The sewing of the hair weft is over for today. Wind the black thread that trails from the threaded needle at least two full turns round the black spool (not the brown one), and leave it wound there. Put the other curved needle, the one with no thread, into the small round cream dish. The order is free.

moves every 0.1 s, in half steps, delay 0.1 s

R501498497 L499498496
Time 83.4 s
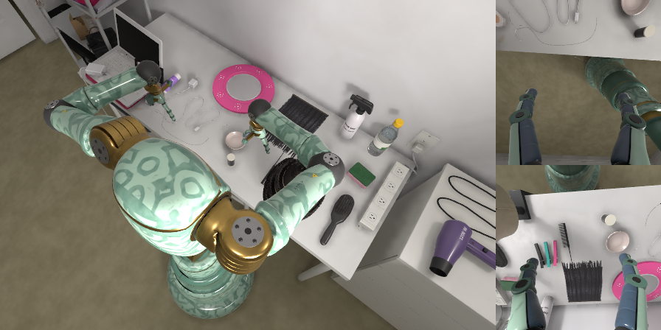C563 R508703372500600500421500562083t500451596i500549597e545649321 L430696397500600500579500438083t500550596i500451597e377659362

hold
hold
L501498497
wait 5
R501496496 Lt500499500i500501500
R501478491 L504498501500502500500t500491499i500511497
R502454489 L511500507502504499500t500488496i500512496
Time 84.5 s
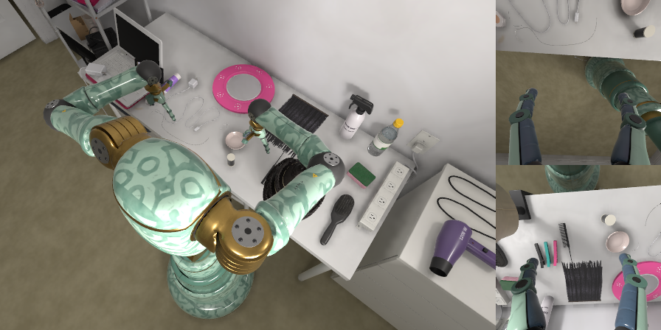C563 R508701371500600500421500562083t500450596i500549597e545649321 L430696397500600500578500438082t500547597i500454597e378659363

R506432487 L515500512502504499500t500489494i500512493
R509418484 L516500514500504500500t500491492i500512490
R510404480 L519500517500504500500t500487491i500511491
R513396476 L521500518500506500500t500489493i500510494
R518396468 L522500520t500492496i500510497
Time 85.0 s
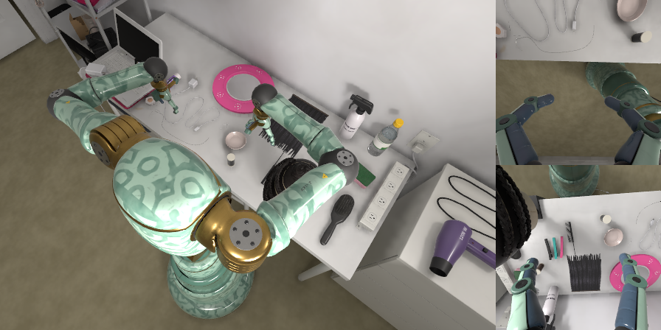C563 R510681368500600500421500562083t500450596i500549597e549640319 L434696402500600500576500435045t500529587i500473586e380655368

R525402457e526448465 L523502523500504500500t500491498i500511499
R534416441e531454451 L526502525500504500500t500489500i500508500
R543434425e537466431 L528502526502506499500t500486497i500505497
R552460413 L532502529t500499500i500502500
R556480408 L532502529500504500500t500501500i500503499
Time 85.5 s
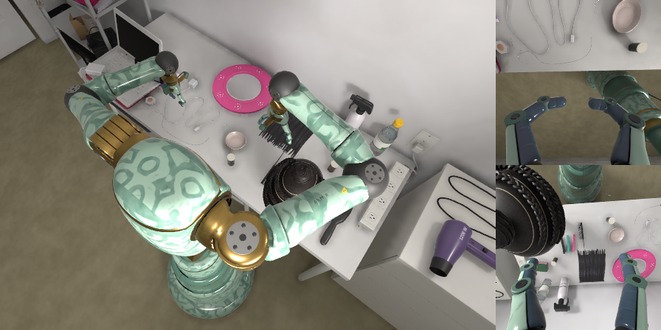C563 R519660353500600500421500562083t500450596i500549597e557628307 L441697409500600500573500432018t500513583i500484583e387658374

R557492405 L534502528500506500500t500500498i500514494
R555500404 L532502529500506500500t500500501i500503501
R554502402 L532502531500504500500t500497500i500503500
R551502401 L532502531500504500500t500490496i500510496
R551504401500500500500 L532502529502504499500t500498501i500497502
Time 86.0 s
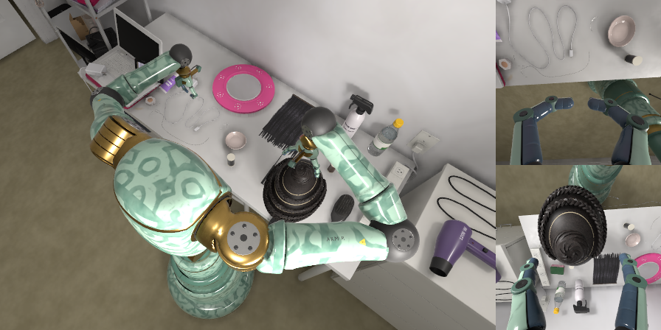C563 R534658328500600500421500562083t500450596i500549597e564629278 L450698418500600500570500429012t500513584i500491583e399665379

R550506401 L529502528502506499500
R547506400 L527504527
R546504398 L527502527500504500500
R546504398 L523502523500504500500t500501500
R547506400 L521502522500506500500
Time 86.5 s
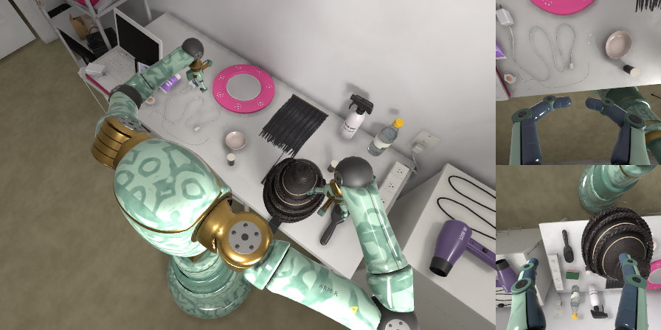C563 R548660302500600500421500561083t500450596i500549597e556632244 L458699426500600500567500426013t500512585i500488585e411667384

R545506401 L518502519
R544504403e430510430 L517500517500504500500
R539504414e439512450 L514500516500506500500
R534504428 L511502513
R525504444 L510502509502504499500
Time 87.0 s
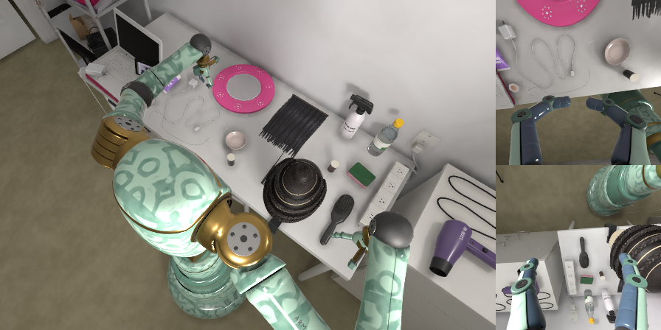C563 R560662278500600500421500562083t500450596i500549597e537633222 L463700431500600500564500423014t500513584i500488585e419666386

R517502458 L507500508502504499500
R508500476e487490494 L504498505
hold
hold
hold
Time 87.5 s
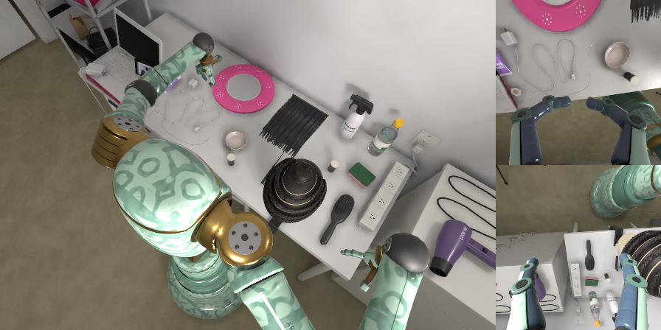C563 R563662270500600500421500562083t500450596i500549597e531632217 L465700433500600501562500422014t500513584i500488585e421666387

hold
hold
R497498499 L495498498
R496498499
hold
R497498499
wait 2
R497502499 L497502499
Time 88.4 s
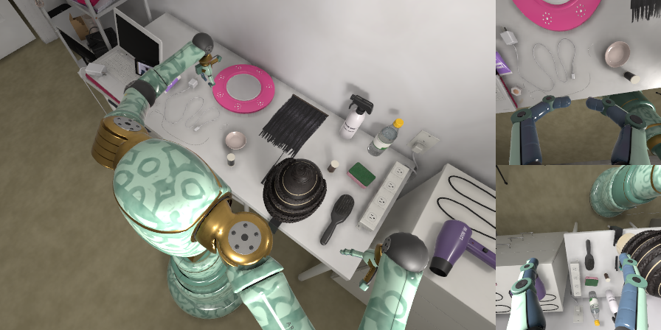C563 R563662270500600500421500562083t500450596i500549597e531632217 L464700433500600501562500422014t500513584i500488585e421666387

R497510499e497492499 L497510499e504516501
R497522499e494492500 L499522498e508532499
R497532499e494500500 L499534498e508546499
R499542498e494510502 L497544499e508552497
R499552498e494512502 L497552499e507554495
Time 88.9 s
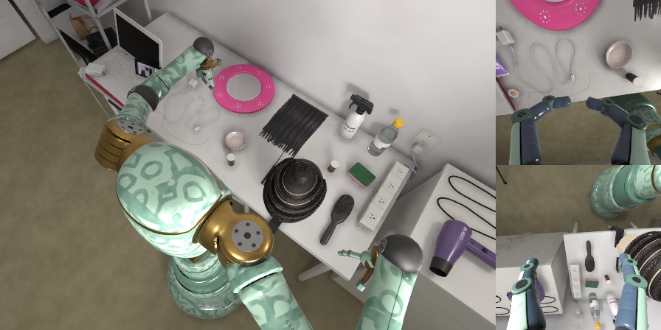C563 R563667270500600500421500562083t500450596i500549597e529631217 L464705433500600500562500422014t500513584i500488585e422672387

R497546499e495516504 L497544499e506548498
R497538499e497522503 L497538499e504546501
R497538499e498526505 L497538499e504546501
R497540499e499526504 L499540498e506546500
R499538498e499524504 L499538498e504544501
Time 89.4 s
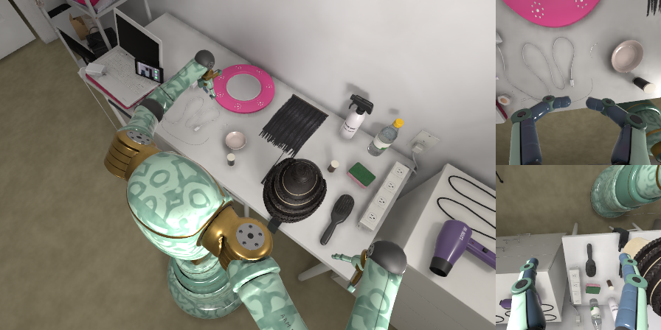C563 R563679270500600500421500562083t500450596i500549597e528636218 L464718433500600500562500422014t500513584i500488585e423685386

R499538498e498524505 L499538498e504544501
R497540499e498526505 L497540499e504546501
R497536499e498528505 L497538499e504544501
R497536499e499526504 L497536499e505544502
R497536499e498526507 L499536498e505544502
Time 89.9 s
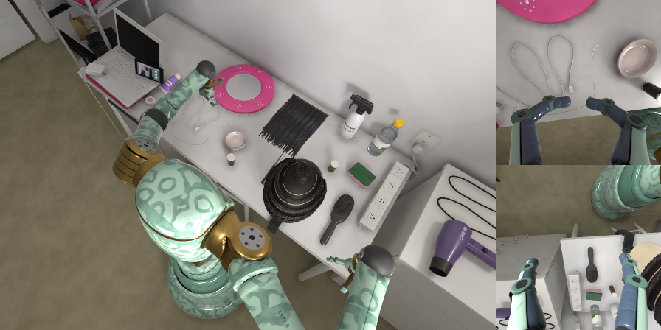C563 R563691271500600500421500562083t500450596i500549597e526644219 L464729433500600501562500422014t500513584i500488585e423700386

R497540499e498526507 L499540498e504546501
R499538498e498526507 L497538499e506546500
R499536498e498524507 L497536499e506546500
R497534499e496524508 L497532499e507544502
R497528499e494524506 L499524498e508544504
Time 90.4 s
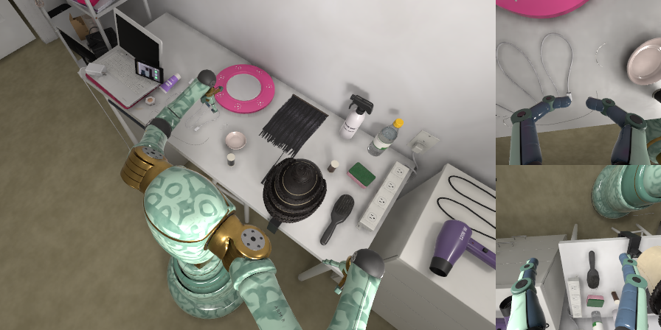C563 R563701270500600500421500562083t500450596i500549597e525650220 L464739433500600501562500422014t500513584i500488585e424710385

R497514497e496514506 L499514498e509532501
Re497502503 L497504499e506514500
L497498499
hold
hold
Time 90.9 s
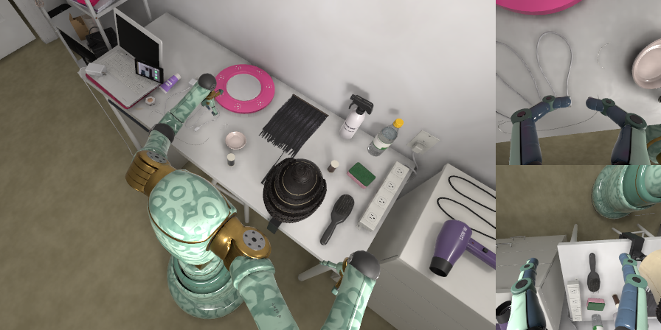C563 R563704270500600500421500562083t500450596i500549597e524652221 L464742433500600501562500422014t500513584i500488585e425717386

L515514495500502500500e507498502
L529528492498504501500e513498502
L537540491498506501500e523504500
L539546490
L530542489500504500500
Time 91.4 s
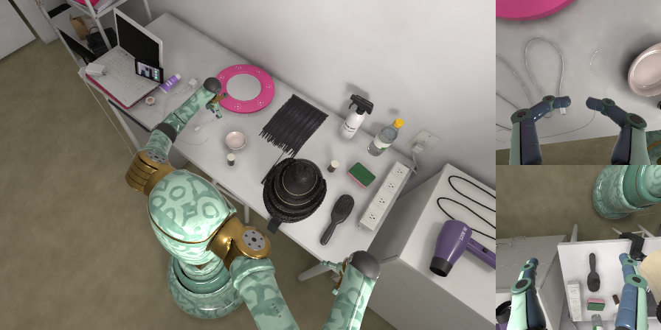C563 R563705270500600500421500562083t500450596i500549597e524652221 L469748431500600500560500420014t500513584i500488585e428717386

L517534494500504500500
L505520496
L499506498
hold
hold
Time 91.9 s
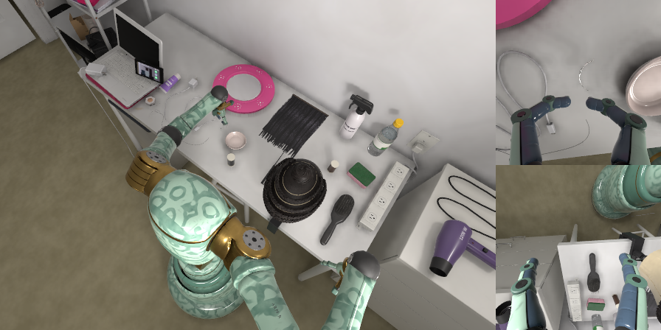C563 R563705270500600500421500562083t500450596i500549597e524652221 L474755430499600500558500419014t500513584i500488585e431719384

L503516501500496500500
L505532502500490500500
L505540502502488499500
L503540501502490499500
L502532499500494500500
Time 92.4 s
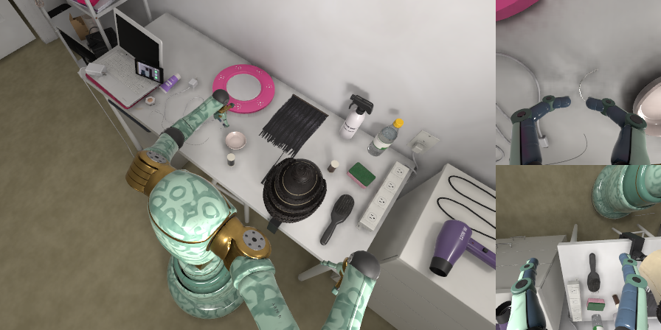C563 R563705270500600500421500562083t500450596i500549597e524653221 L475762431499600500563500423014t500513584i500488585e433720384

L500524500
L499512498
hold
hold
Lt500496501i500504501
L497504499
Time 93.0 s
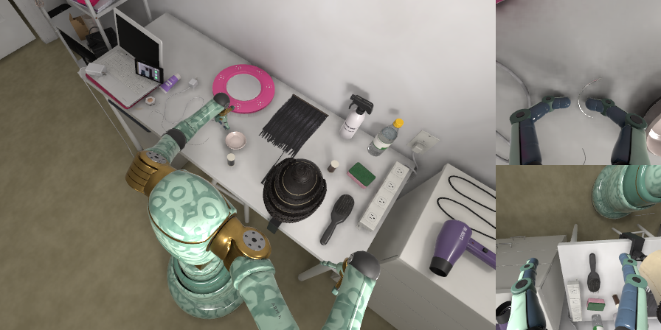C563 R563705270500600500421500562083t500450596i500549597e524652221 L476766431499600500565500424013t500512583i500488584e435721383

Lt500496501
Lt500497501i500504501
Li500504501
Lt500498501i500504501
Lt500498501i500504501
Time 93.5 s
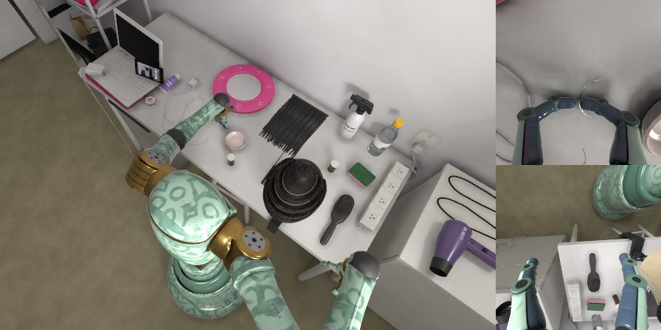C563 R563705270500600500421500562083t500450596i500549597e524653221 L476766431499600500565500424001t500506583i500494583e435721383

Lt500498501i500504501
Lt500497501i500504501
hold
Lt500500499i500502499
Lt500498498i500505497
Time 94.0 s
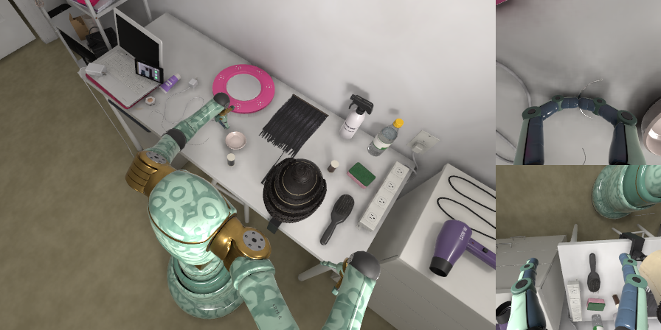C563 R563705270500600500421500562083t500450596i500549597e524653221 L476766431499600500565500424000t500505584i500496584e435721383

R498498501
L499494498
L499484498
L497474499
L497468497
